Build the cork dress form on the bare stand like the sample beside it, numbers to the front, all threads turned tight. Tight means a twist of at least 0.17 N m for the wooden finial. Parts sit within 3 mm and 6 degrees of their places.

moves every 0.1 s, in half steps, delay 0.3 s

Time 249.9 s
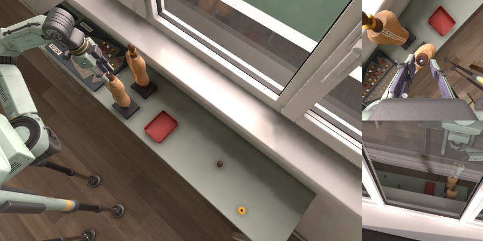C566 R420675377523597501500501400036e327659385

R580518422500514498500e565468519
R591528419500514498500e575464518
R591530417500512496500e581464515
R593530419500512496500e604486526
R593530421500512496500e631512537
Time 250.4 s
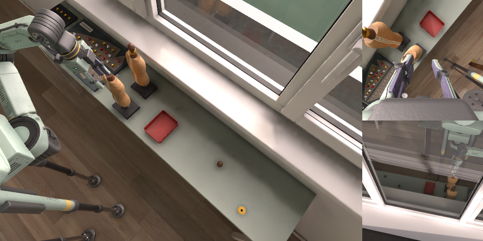C566 R424668364525597500493502400045e332651384

R594530423500510496500e638518529
R594530423500510496500e639518517
R594532423500510498500e636512501
R596532425500508498500e637518491
R594532427500506498500e626514480
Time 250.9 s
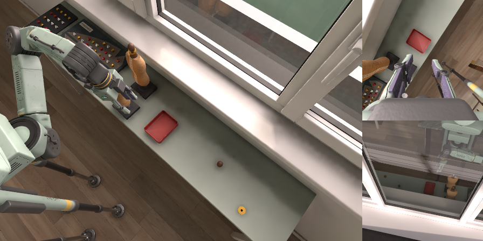C566 R449676343526596498482503402045e362648390

R594534427500506498500e625522472
R596538427500506498500e623528462
R596540429500506500500
R596542429
R592542429502502498500
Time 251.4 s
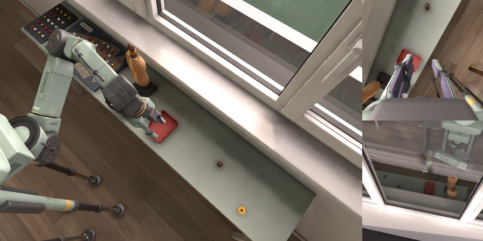C566 R474685322526596497475504403045e398652387

R592544431502504498500e586508435
R594548431e582512430
R592550431502502500500e578518426
R592554429502504500500e577526420
R592556429502506498500e569530417
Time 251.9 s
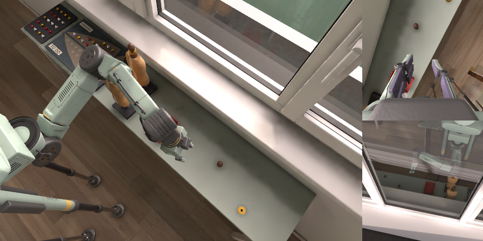C566 R501697301525597497471505405045e429656367

R588556431502506498500e563534415
R586556431502506498500e558536408
R586558429500508498500e554540402
R588560427500510498500e547542393
R584558430502510498500e537540385
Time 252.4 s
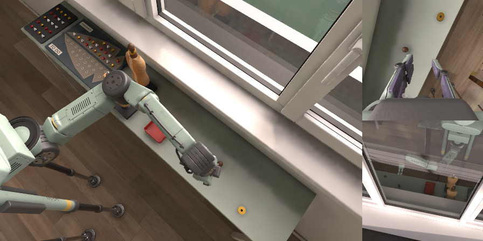C566 R525711283523597498466506406045e448664344

R580558430502510498500e530540370
R571552439502510498500
R554540454502508496500
R534528471
R517514487
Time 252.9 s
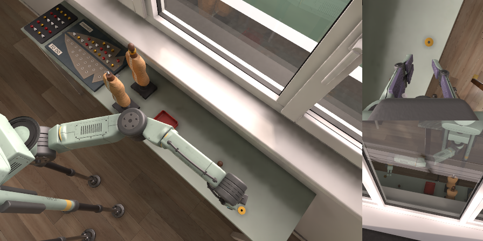C566 R546726263522597497458506409045e457675311

hold
hold
R500500502500502500500
hold
hold
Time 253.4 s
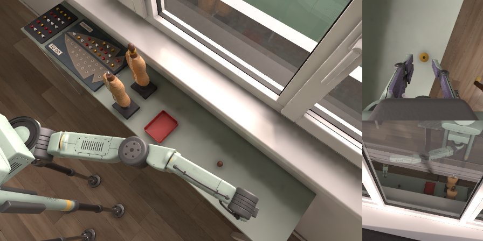C566 R552731258523597497456508411045e457678299

R502522498
R504544496
R504554496
R504550498
R504538498
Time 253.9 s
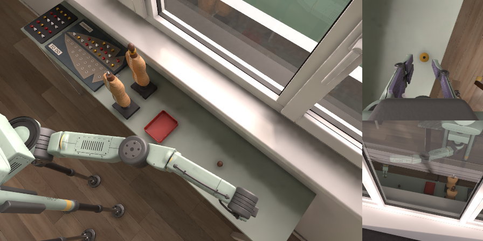C566 R553734258523597497455508411045e457680299

R502526498
R502514498
hold
R500500500
R500500500500500500481
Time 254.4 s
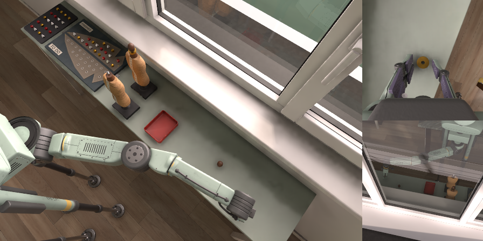C566 R553744258523597497455508411045e457685297

hold
hold
hold
hold
hold
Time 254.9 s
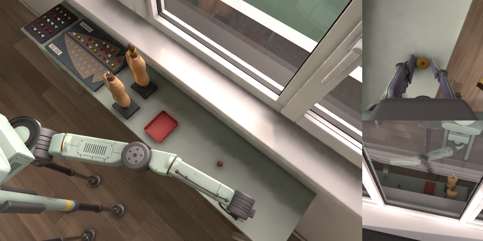C566 R554745258523597497455508411038e457685297

R498494500500500500495
R496470502
R496444504
R494434504
R494442504
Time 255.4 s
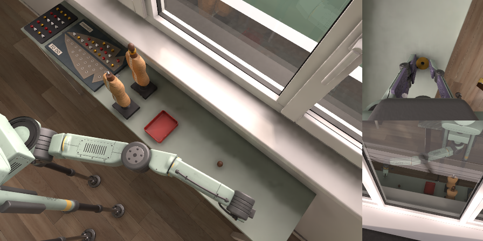C566 R553744257523597497455508411030e457685297

R496468504
R498488502
R500500500
hold
hold
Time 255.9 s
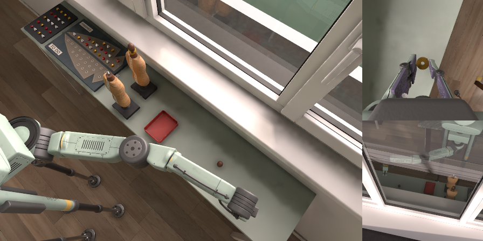C566 R552731258523597496455508411029e457679300

R479486516502494502500e500480548
R455470537502488504500e498466594
R433454559502484506500
R420448568503482510500
R412442575503482510500e475456608
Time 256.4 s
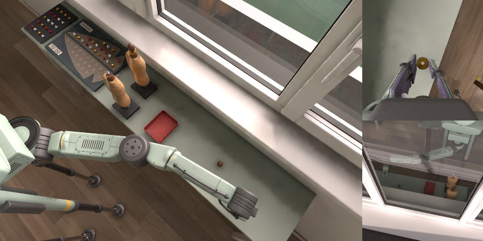C566 R549729260523597498458508410029e457675310

R412442573503484510500e468454596
R412444575503484510500e461456591
R414444575501486510500e457460585
R414444575501488510500e451464582
R412444575501490508500e448466578
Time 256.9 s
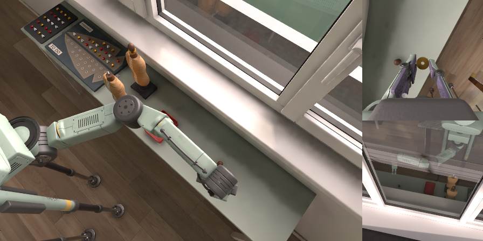C566 R530716277517598503470508405029e452666334

R412444577502492506500e440466577
R411446579502492506500e434468575
R413446579502494506500e430472571
R414450577502496504500e424476568
R415452579500496502500e418480566
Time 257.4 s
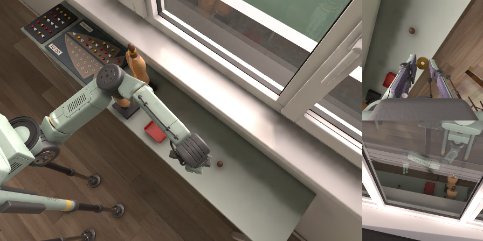C566 R507701297511599505480508402029e438656357

R415454581500494502500e413486563
R413456583500494500500e407490561
R415458581500496498500e403496556
R415460585500496496500e397504554
R415464587500496496500e396512548
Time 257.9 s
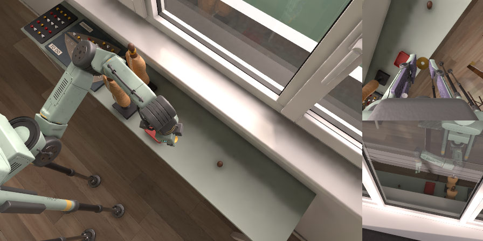C566 R484688318510599506484508402029e416650376

R415466587498494496500e390516543
R415466585498494494500e373496528
R415466585501494492500e368498520
R413466585501494492500e369500508
R413468585498494494500e368502495
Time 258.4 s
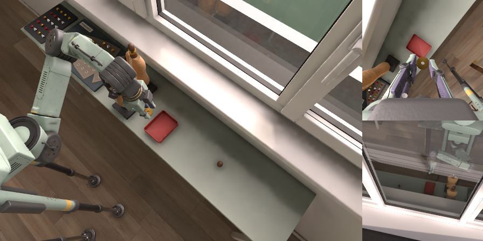C566 R459677343515599506489507401029e380652391

R413468583498492494500e365494481
R411466581501492492500e376502476
R414470575501492492500e382500466
R435490559500492496500e412506471
R457506539500494498500e447516484
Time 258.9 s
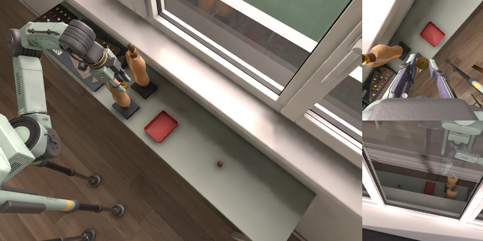C566 R436668366523597506496507400029e345653389

R482514519e476516496
R496516506
R500516500e492502497
R500514500e487496493
Re491494493
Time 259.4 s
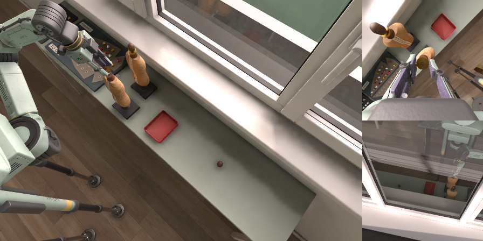C566 R423667377526596507501507400029e331655386

hold
hold
hold
R500512500
R500522500
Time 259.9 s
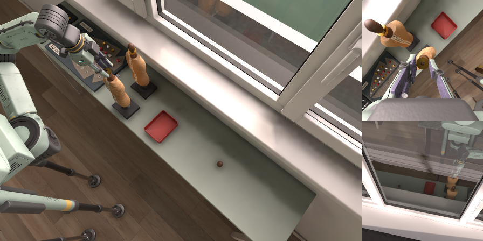C566 R423670377526596508501508400029e330655385

R498516500
hold
hold
R500506500500500504500
R502512500499500508500
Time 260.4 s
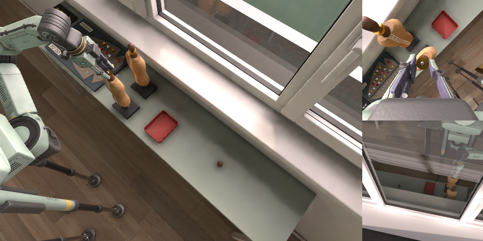C566 R423673377526596508501508400029e329657385

hold
hold
hold
R500502500500500500511
hold
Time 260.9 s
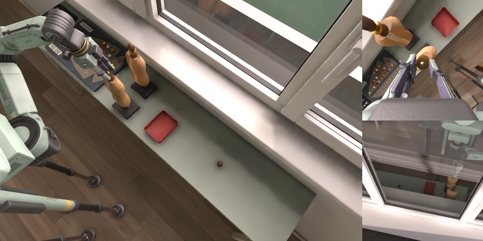C566 R423674377523597507501507400029e330656385

hold
hold
R490488499
R468468499
R462450493
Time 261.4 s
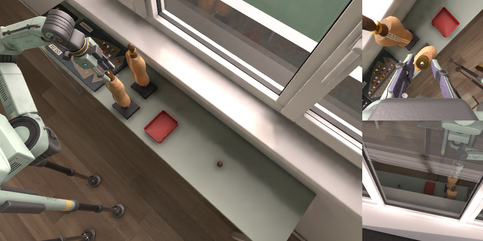C566 R423674377523597507501507400041e330656385

R474444480500498504500e497464482
R515464465499496508500e525446488
R568498455497494508500e560442499
R600528450497492508497e590444507
R609538447497492510500e609460517
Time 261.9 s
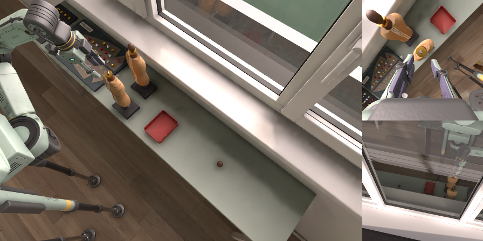C566 R419664373520598508502507400041e329650382

R605538444497492508500e628488528
R603540442497492508500e638506527
R601542438497490508500e645516520
R600544434497490510500e642514505
R600546434497490510500e637512491
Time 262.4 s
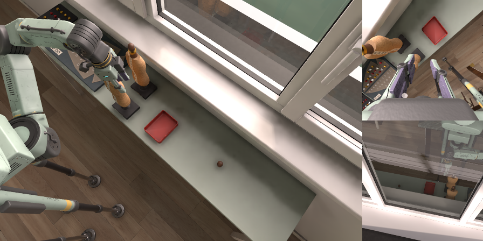C566 R443671360512599506508505400038e353641385

R602548434497490510500e638524485
R599550438495490508500e628526474
R601550440495490508500
R601550440497490508500
R601550442498492506500
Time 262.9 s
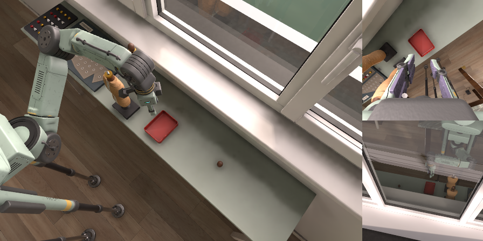C566 R472685341500600504518504402038e397646384

R603554442496494504500e601526442
R603558444498494502500e593530437
R601564444498494500500e587536435
R595568447498494498500e577540436
R590574449498494496500
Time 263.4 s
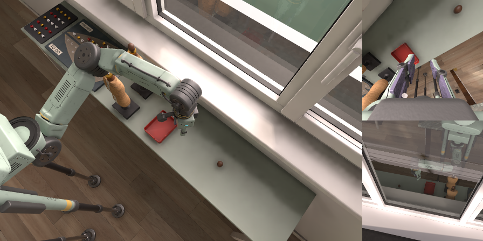C566 R497697327493600501524503403038e421651372

R586576451500494494500
R586580451501496492500
R584582451501496490500e550548430
R570574457501496490500e537536439
R553556468501498492500
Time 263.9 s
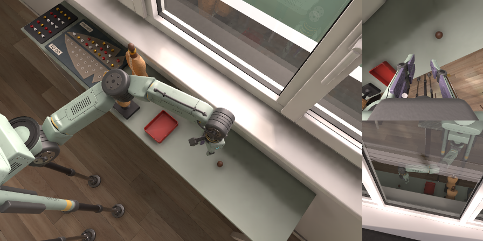C566 R521715313494600500529502404038e442662354

R534538481500500494500
R515520493
hold
hold
R500500500
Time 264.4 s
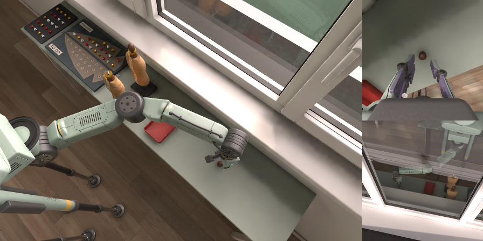C566 R535730304499600500531500405038e452672338

R500512500
R500532498
R500550498
R502554500
R500546500
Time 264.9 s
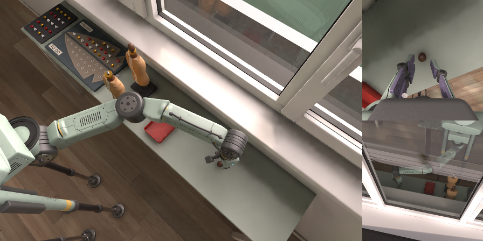C566 R535733304500600500531500405038e452674338

R500532500
R500518500
R500508500
hold
hold
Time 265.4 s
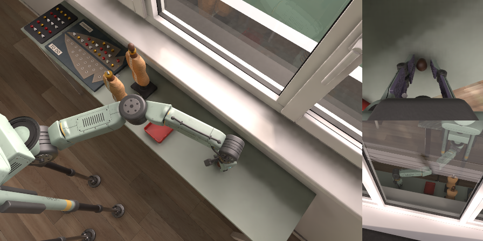C566 R536744304500600500531500405038e452679339

R500500500500500500475
hold
hold
hold
hold
hold
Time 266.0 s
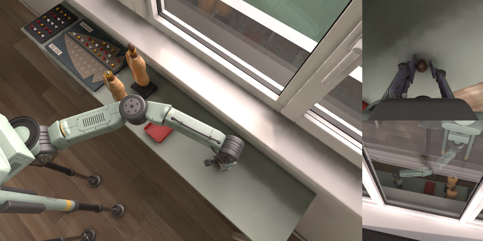C566 R536744304500600500531500405031e452680339

hold
hold
R500484500
R500456500e498470496
R500438500
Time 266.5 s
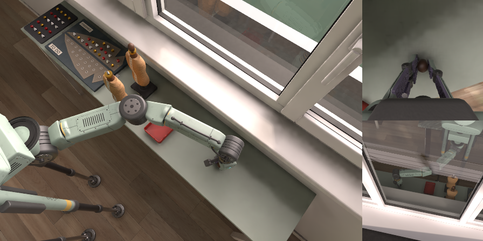C566 R536744304500600500531500405023e452680339

R500436500
R500456500
R500478500
R500496500
hold
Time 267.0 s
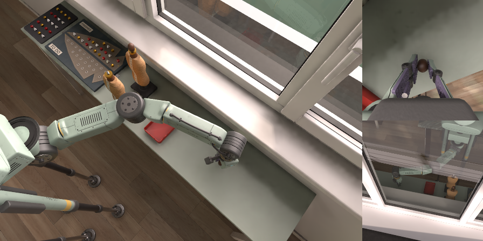C566 R535733304500600500531500405023e452674338

hold
R477482512500486498500
R452462526500472498500
R428442542500460496500e447448588
R416434547500452498500e435440587
